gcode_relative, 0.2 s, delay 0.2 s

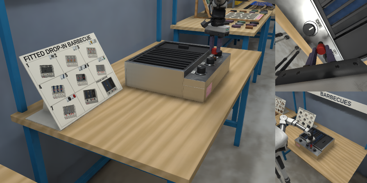R 602 -71 159, 1 0 -100, 95 -31 1, 29. Base. Camera 257 1268 543, 47 -78 -42, -86 -51 -2

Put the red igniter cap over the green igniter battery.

G91 G1 X-1.1 Y0.3 Z-10.5 A0.2 B0.7 C0.0 S0.0
